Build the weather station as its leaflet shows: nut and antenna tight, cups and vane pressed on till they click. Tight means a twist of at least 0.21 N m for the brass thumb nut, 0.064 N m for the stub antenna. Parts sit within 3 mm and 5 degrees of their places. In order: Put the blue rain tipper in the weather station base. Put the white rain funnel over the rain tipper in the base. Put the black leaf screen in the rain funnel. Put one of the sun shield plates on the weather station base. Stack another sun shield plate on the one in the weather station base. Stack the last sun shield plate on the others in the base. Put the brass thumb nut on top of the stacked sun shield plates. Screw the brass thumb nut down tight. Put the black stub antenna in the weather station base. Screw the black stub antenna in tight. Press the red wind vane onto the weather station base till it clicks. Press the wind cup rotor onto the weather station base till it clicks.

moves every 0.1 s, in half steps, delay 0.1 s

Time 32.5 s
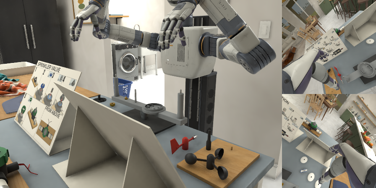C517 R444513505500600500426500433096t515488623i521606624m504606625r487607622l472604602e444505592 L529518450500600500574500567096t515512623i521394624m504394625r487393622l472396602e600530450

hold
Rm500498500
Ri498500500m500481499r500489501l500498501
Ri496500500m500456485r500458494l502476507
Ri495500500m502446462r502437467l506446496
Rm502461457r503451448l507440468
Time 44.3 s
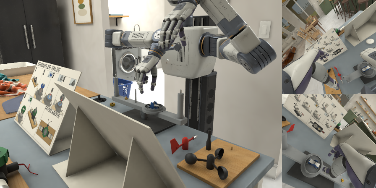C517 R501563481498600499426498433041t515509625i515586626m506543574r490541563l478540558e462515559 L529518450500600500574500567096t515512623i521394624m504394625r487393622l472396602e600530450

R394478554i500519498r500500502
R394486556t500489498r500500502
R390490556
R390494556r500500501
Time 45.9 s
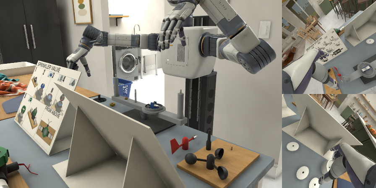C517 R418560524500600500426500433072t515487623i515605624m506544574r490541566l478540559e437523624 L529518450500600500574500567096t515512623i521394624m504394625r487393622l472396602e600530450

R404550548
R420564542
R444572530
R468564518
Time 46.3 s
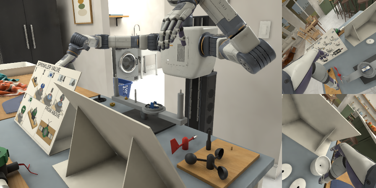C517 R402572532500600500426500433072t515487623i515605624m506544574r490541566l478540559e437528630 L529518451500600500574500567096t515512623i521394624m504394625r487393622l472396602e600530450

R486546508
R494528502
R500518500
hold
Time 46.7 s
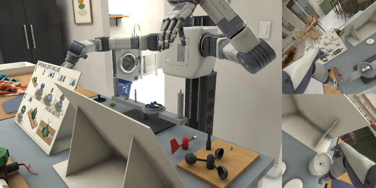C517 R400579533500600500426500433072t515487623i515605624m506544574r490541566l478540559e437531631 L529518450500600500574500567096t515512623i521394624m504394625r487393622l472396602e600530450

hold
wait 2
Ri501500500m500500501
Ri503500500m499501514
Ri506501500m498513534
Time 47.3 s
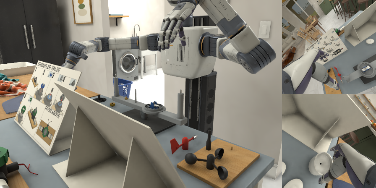C517 R400579533500600500426500433071t515487623i516603625m506543578r490541566l478540559e437531631 L529518450500600500574500567096t515512623i521394624m504394625r487393622l472396602e600530450

Ri507503499m499544546
Rm501553534
Rm502546514
Rm501524502
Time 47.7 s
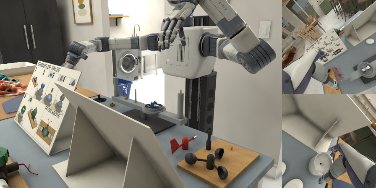C517 R400579533500600500426500433096t515488623i523602625m506596626r490541566l478540559e437531631 L529518450500600500574500567096t515512623i521394624m504394625r487393622l472396602e600530450

Ri501504499m500510500
hold
hold
hold
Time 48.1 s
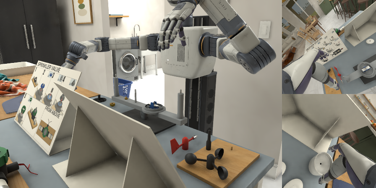C517 R400579533500600500426500433096t515488623i524605624m506606626r490541566l478540559e437531631 L529518450500600500574500567096t515512623i521394624m504394625r487393622l472396602e600530450

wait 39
R500518500
R500534498
R498542500
R498536500
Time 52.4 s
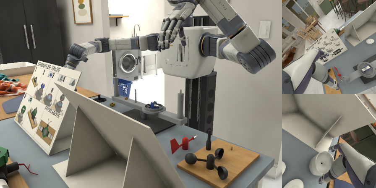C517 R400584533500600500426500433096t515488623i524605624m506606626r490541566l478540559e437533631 L529518450500600500574500567096t515512623i521394624m504394625r487393622l472396602e600530450

R500522500
hold
hold
Rt500511502i500494501m500495500
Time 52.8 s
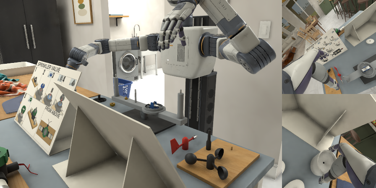C517 R400586533499600500426500433096t515488623i524605624m506606626r490541566l478540559e438534631 L529518450500600500574500567096t515512623i521394624m504394625r487393622l472396602e600530450

Ri500488501m500489500
Rm500489500
Rt500503501i500504499m500501500
Rt500512502i500504500m500502500r500500499l501500499
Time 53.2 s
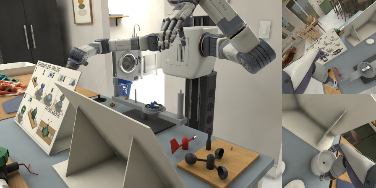C517 R400586533500600500426500433087t515495624i524598626m506598626r490541566l478540559e438534631 L529518450500600500574500567096t515512623i521394624m504394625r487393622l472396602e600530450

Rt500519502i499497502m500497500r500500497l501500497
Rt501518501i499492502m500491500
R498498500i499489502m500489500r500500497l500500497
R500494500r500500497
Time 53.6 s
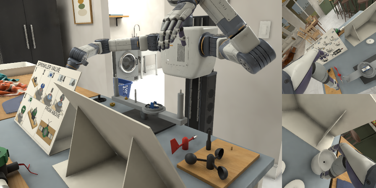C517 R400586533500600500426500433084t515500625i524600626m506599626r490541562l479540556e438534631 L529518450500600500574500567096t515512623i521394624m504394625r487393622l472396602e600530450

R508474496500498498500i500491502l500500498e500486502
R522454488500494498500t500517501i500493502r500500497l500501498e498474496
R550438474500490500500
R578436460500488500500r499501497l500501498
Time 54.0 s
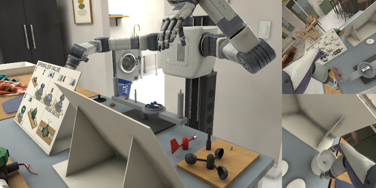C517 R404579531500600500428500431085t515500625i524600626m506598625r491541559l479540554e437530630 L529518451500600500574500567096t515512623i521394624m504394625r487393622l472396602e600530450

R598440450500488500500
R604448446500488500500
R608456444500486500500r500501499l500501498
R608458444500486500500
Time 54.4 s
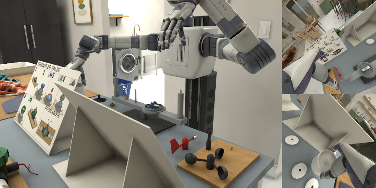C517 R423569521500600500434500425085t515500625i524600626m506598626r490541557l478541552e437526623 L529518450500600500574500567096t515512623i521394624m504394625r487393622l472396602e600530450

R608460446500486500500
R608458444500486500500
R606458444500486498500
R606460444500486498500
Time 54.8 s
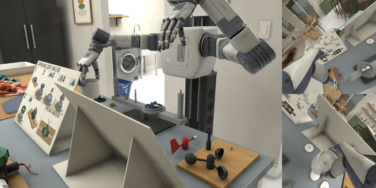C517 R444561511500600500441500419085t515500625i524600626m506598625r490542556l478542551e437522611 L529518450500600500574500567096t515512623i521394624m504394625r487393622l472396602e600530450

R606460446500488500500
R608460446500488500500
R606458446500486500500
R608460444500486498500
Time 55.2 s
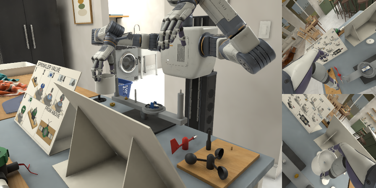C517 R465554500500600500449500414085t515500625i524600626m506598626r490542556l478542551e440517596 L529518450500600500574500567096t515512623i521394624m504394625r487393622l472396602e600530450

R606462444500486500500
R610468444500486500500
R610472444500486500500
R612480444500486500500
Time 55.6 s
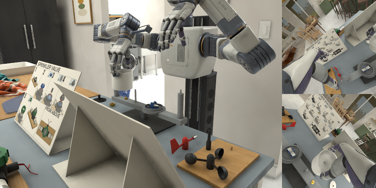C517 R486547489500600500457500410085t515500625i524600626m506598625r490542556l478542551e448511579 L529518450500600500574500567096t515512623i521394624m504394625r487393622l472396602e600530450

R612492444500488500500
R608508444498488500500
R592532452498488500500t502516501i498491502r500501499
R574552462500488498500
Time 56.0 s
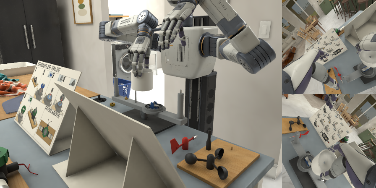C517 R506548479500600500464500407085t515500625i524600626m506598626r490542556l478542551e459510564 L529518450500600500574500567096t515512623i521394624m504394625r487393622l472396602e600530450

R546570478500490498500
R522572488
R506560496498496500500t500517501i499492502
R502538500
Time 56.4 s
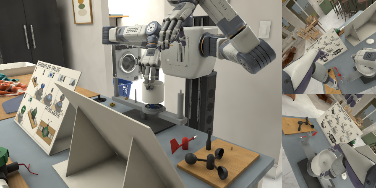C517 R512561475500600500469500405085t516499625i523600626m506598626r490543556l478542550e462516560 L529518450500600500574500567096t515512623i521394624m504394625r487393622l472396602e600530450

R500520502
R500510500
R500504500t499517501
hold
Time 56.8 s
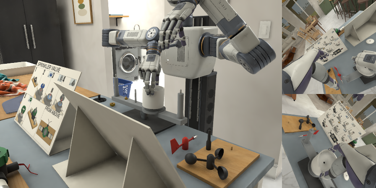C517 R512564476500600500469500405085t516499625i523600626m506598626r490543556l478542550e461518560 L529518450500600500574500567096t515512623i521394624m504394625r487393622l472396602e600530450

hold
hold
R500502502500500498500
R500504504498500494500
R500508504496500494500
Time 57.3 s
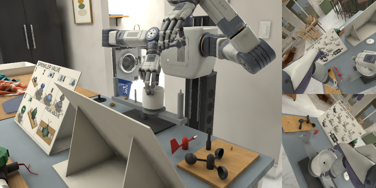C517 R513564476501600499469500405085t515499625i523600626m506598626r490543556l478542550e461518560 L529518450500600500574500567096t515512623i521394624m504394625r487393622l472396602e600530450

R500510502
R500512500
R500510500
R500510500
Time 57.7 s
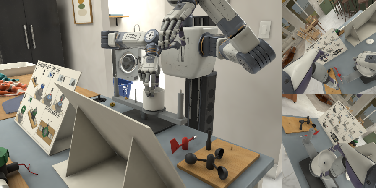C517 R513566476503600498469499405085t515499625i523600626m506598626r490543556l478542550e460520561 L529518450500600500574500567096t515512623i521394624m504394625r487393622l472396602e600530450

R500510500
R500510500
R500500500
hold
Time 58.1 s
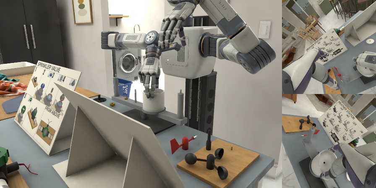C517 R513567476503600497469499405085t515499625i523600626m506598626r490543556l478542550e460521561 L529518451500600500574500567096t515512623i521394624m504394625r487393622l472396602e600530450

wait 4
Rt500515501m501492501
R500498500t500507501i500496501m501496501
R500496500t500499500i500501500m500501500
R500492500t500498500i500502499m500502499
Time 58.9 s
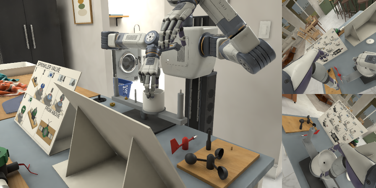C517 R513567476503600498469499405086t515498625i524600626m506598626r490543556l478542550e460520561 L529518450500600500574500567096t515512623i521394624m504394625r487393622l472396602e600530450

R500484500t500497500m500505499
R500470502t500493499i500503499m500507500r500498502l500499502
R496458506500502500500t501493498i500506498r500499504l500499503
R482452522500504500500r500497505l501498506
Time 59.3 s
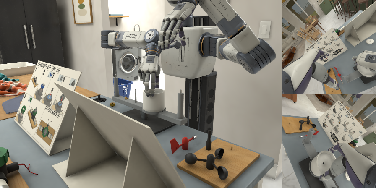C517 R513563476503600498469499405096t514491624i523600626m506605626r490542557l478541551e460518561 L529518450500600500574500567096t515512623i521394624m504394625r487393622l472396602e600530450

R464454542500506500500t500507501i500498500m500494500r500499508l501498508
R444464566500506500500t500515502i500490500m500488500
R430476582502508500500t500513501
R424488590502508500500m501489500
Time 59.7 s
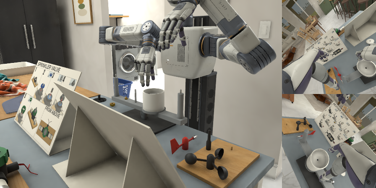C517 R505555485503600497466498406080t515500625i523593627m506597626r490540565l479539560e452514572 L529518450500600500574500567096t515512623i521394624m504394625r487393622l472396602e600530450

R424494592502508500500t500504500i501493499m501489500
R424498592502508500500t500505500i500490500m500489500
R422500592502508500500t500508500i500489500m500488500
R424500592502508500500t500509500i500489500m500488500
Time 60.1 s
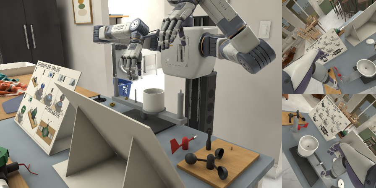C517 R490554503503600498461499408061t515507625i524584626m506583626r490540566l479539560e442515592 L529518450500600500574500567096t515512623i521394624m504394625r487393622l472396602e600530450

R422498592502510502500t500509500i500489500m500494500
R424498592502510502500t500509500i500494500m500494500
R424500592502508500500t500499499m500497499
R424504592502508500500t500505499i500495499m500493499r500500499l500500499
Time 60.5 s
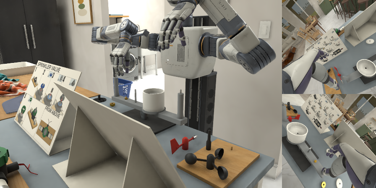C517 R475554521502600498455499411040t515518625i524572626m506573626r490540566l479539560e437517615 L529518450500600500574500567096t515512623i521394624m504394625r487393622l472396602e600530450

R424508590502508500500t500502499i500498499m500498499r500500501
R424514590502508500500t500510499i500496499m500497499r500500499l500500498
R426520588502508500500t500503500i500502500m500502500r500500501l501500500
R426528588502510502500t500504500i500499500m500499500r500500499
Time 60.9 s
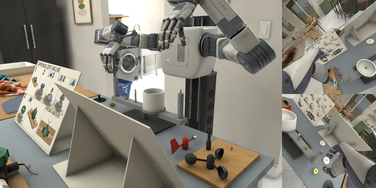C517 R461556538502600498450500413031t515523624i524569625m506569624r490540565l479539559e439522639 L529518450500600500574500567096t515512623i521394624m504394625r487393622l472396602e600530450

R428538586502510502500t500499501i500502501m500502501r500500501l500500501
R432552582502508502500
R436566576502508500500
R446582566500508500500t500499500
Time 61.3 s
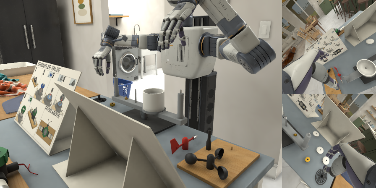C517 R447564554501600499445500416033t515523625i524571626m506571625r490540566l479539560e447527659 L529518450500600500574500567096t515512623i521394624m504394625r487393622l472396602e600530450

R454592554500510502500
R468598540500508502500
R480594526500508502500
R490576514
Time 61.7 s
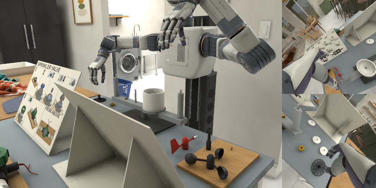C517 R439581564501600499441500419034t515522625i524571626m506571625r490540566l478539560e452531668 L529518451500600500574500567096t515512623i521394624m504394625r487393622l472396602e600530450

R496552506500504500500
R498530500
R498520500
hold
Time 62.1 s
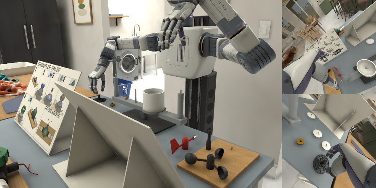C517 R438591565501600499439500421034t515522625i524571626m506571625r490540566l478539560e452533668 L529518450500600500574500567096t515512623i521394624m504394625r487393622l472396602e600530450

R500504500
hold
hold
R500512500
R502524500502502500500
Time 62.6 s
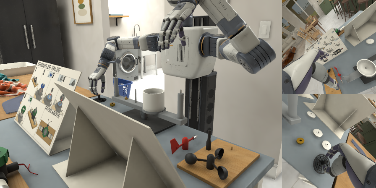C517 R438592565501600499439500421034t515522625i524571626m506571625r490540566l478539560e452533668 L529518450500600500574500567096t515512623i521394624m504394625r487393622l472396602e600530450

R500530500
R500524500
R500514500500500502500e498498500
Re498494498
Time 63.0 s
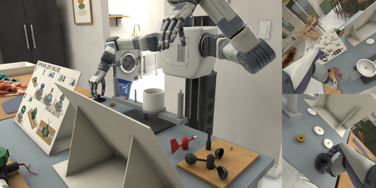C517 R438597565501600500438501421034t515522625i524571626m506571625r490540566l478539560e452534667 L529518450500600500574500567096t515512623i521394624m504394625r487393622l472396602e600530450

hold
Rt500506500i500494500m500495500
hold
Rt500505500i500494500m500495500
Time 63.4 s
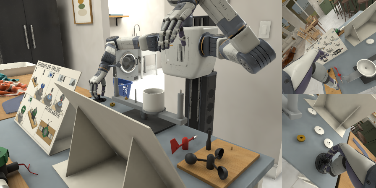C517 R438597565500600500438500421025t515526625i524566626m506567625r490540566l478539560e452533667 L529518450500600500574500567096t515512623i521394624m504394625r487393622l472396602e600530450

Rt500505500i500494500m500495500
Rt500504500i500494500m500495500
Rt500504500i500494500m500495500
Rt500505500i500493500m500495500
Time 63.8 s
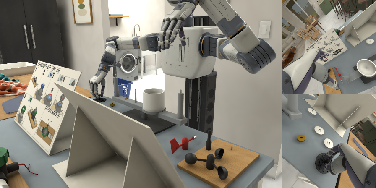C517 R438597565500600500438500421014t515531625i524559626m506561625r490540566l478539560e452533667 L529518450500600500574500567096t515512623i521394624m504394625r487393622l472396602e600530450

Rt500505500i500493500m500495500
Rt500505500i500493500m500494500
Rt500502499i500497499m500499499
Rt500507498i499496498m500498498r500500499l500500499
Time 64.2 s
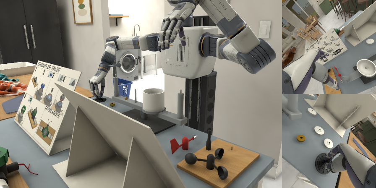C517 R438597565500600500438500421007t515534625i524554627m507557626r490540566l478539560e452533667 L529518450500600500574500567096t515512623i521394624m504394625r487393622l472396602e600530450

Rt501512496i498496497m499496497r500500497l501500497
Rt501514495i498494497m499494497
R500498500t502512496r500500497l501501497
R500492500r500500497
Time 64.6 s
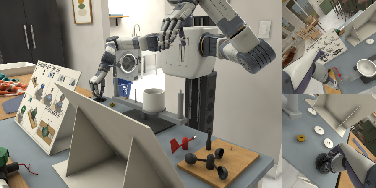C517 R438597565500600500438500421004t515536624i524554625m506558625r490540563l479539556e452533667 L529518450500600500574500567096t515512623i521394624m504394625r487393622l472396602e600530450

R500472500500498500500m500493498r500500497l500500498
R500448498500496500500r500500497l500500498
R504416494500494500500
R508396490500494500500t500511496m500494497r500501497l500501498
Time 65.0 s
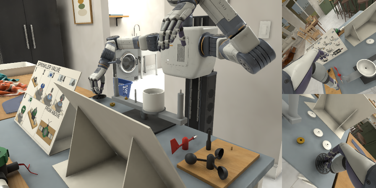C517 R438588565500600500440500420004t516536624i524554625m506557626r490540560l479540554e452531668 L529518450500600500574500567096t515512623i521394624m504394625r487393622l472396602e600530450

R516384482500492500500
R522388474500492500500
R530392462500492500500r499501498l500501498
R538398452500492500500e466470438
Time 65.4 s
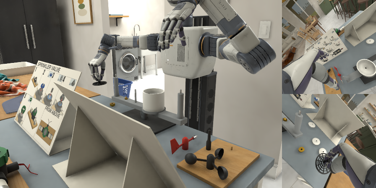C517 R442566560499600500444499417004t515536624i524554625m506557625r490541557l478541552e449528664 L529518451500600500574500567096t515512623i521394624m504394625r487393622l472396602e600530450

R548408442502492498500e460464424
R556418432502492500500r500502499e460456408
R562434424500492500500
R566448418500492500500
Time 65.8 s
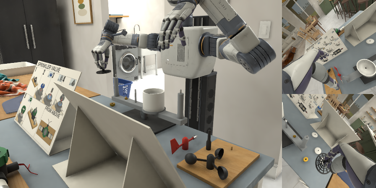C517 R452550548499600500448500414004t515536624i524554625m506557625r490543556l478542551e442520647 L529518450500600500574500567096t515512623i521394624m504394625r487393622l472396602e600530450

R572460412500492498500
R574472412500492498500
R576484410500492500500
R574492410498492500500
